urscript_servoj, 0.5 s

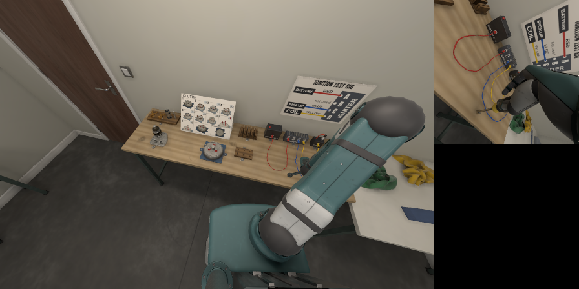R joints 43 37 136 -37 -39, 383 -316 174, -10 -42 -90, 97 -23 0, 6, tips 16 32 123, 16 60 124, 6 45 63. Torso joints 833. Base. Head 1 54. Camera 13 174 925, 59 1 -81, 2 -100 0
servoj([0.7548, 0.6435, 2.3702, -0.6390, -0.6734])
rq_move(240)
set_thumb([0.016, 0.032, 0.123])
set_index([0.016, 0.060, 0.124])
set_middle([0.006, 0.045, 0.063])
set_torso([0.833])
set_base([0.000, 0.000, 0.0000])
set_head([0.0169, 0.9425])

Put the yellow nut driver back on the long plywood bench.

servoj([0.6822, 0.7098, 2.3795, -0.6781, -0.5724])
rq_move(255)
set_thumb([0.016, 0.035, 0.123])
set_index([0.016, 0.056, 0.123])
set_base([0.000, 0.000, 0.0001])
set_head([0.0148, 0.9413])
